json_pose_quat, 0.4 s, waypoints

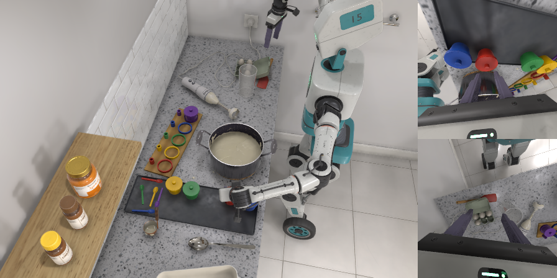R 372 -215 1194, 7 -2 -100, 32 95 0, 85. L 364 581 1012, 25 -58 -78, 92 39 0, 40. Base. Camera 211 1375 2320, 19 -60 -77, -96 -29 -1
{"right": {"position": [0.372, -0.215, 1.194], "rotation": [0.037, 0.160, 0.986, -0.004], "gripper": 0.085}, "left": {"position": [0.364, 0.581, 1.012], "rotation": [0.278, 0.520, 0.787, -0.182], "gripper": 0.040}, "base": [0.000, 0.000, 0.000]}

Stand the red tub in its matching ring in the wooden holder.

{"left": {"position": [0.366, 0.577, 0.983]}}
